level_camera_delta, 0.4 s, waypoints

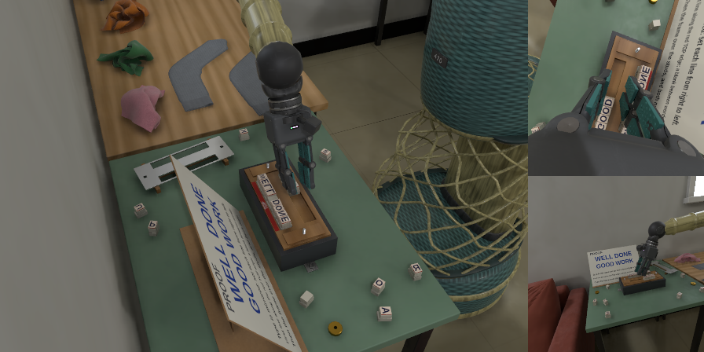R 52 706 703, 15 91 -38, -93 0 -38, 26. Camera 822, -2 70 71, 100 2 0

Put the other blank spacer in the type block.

R508484415501478500500
